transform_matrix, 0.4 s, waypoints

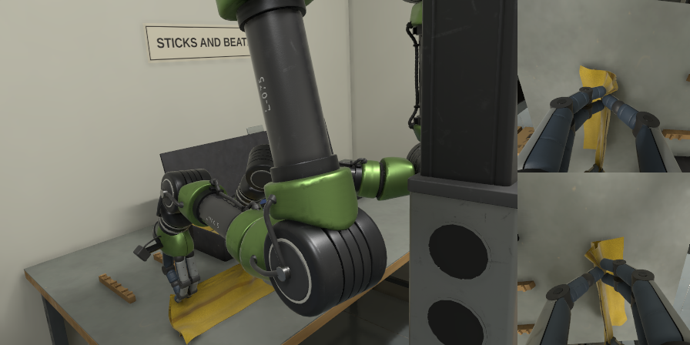R 388 -7 880, 0 -1 -100, -100 0 0, 0, tips 0 -8 145, 12 4 147, -12 3 146. L 387 184 880, 0 0 -100, 100 0 0, 0, tips 0 6 145, 12 -5 146, -12 -5 146. Base. Camera -285 559 1295, 72 -65 -24, -68 -72 -8
right matrix: 0.001 -1.000 -0.004 0.388 -1.000 -0.001 -0.005 -0.007 0.005 0.004 -1.000 0.880; gripper: 0.000; thumb: 0.000 -0.008 0.145; index: 0.012 0.004 0.147; middle: -0.012 0.003 0.146
left matrix: 0.001 1.000 0.001 0.387 1.000 -0.001 -0.001 0.184 -0.001 0.001 -1.000 0.880; gripper: 0.000; thumb: 0.000 0.006 0.145; index: 0.012 -0.005 0.146; middle: -0.012 -0.005 0.146
base: 0.000 0.000 0.000

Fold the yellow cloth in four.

right matrix: 0.000 -1.000 0.000 0.415 -1.000 0.000 -0.004 -0.008 0.004 0.000 -1.000 0.859; thumb: 0.000 0.020 0.128; index: 0.012 -0.019 0.134; middle: -0.012 -0.018 0.134
left matrix: 0.001 1.000 0.003 0.415 1.000 -0.001 -0.001 0.185 -0.001 0.003 -1.000 0.860; thumb: 0.000 -0.021 0.127; index: 0.012 0.015 0.134; middle: -0.012 0.018 0.134
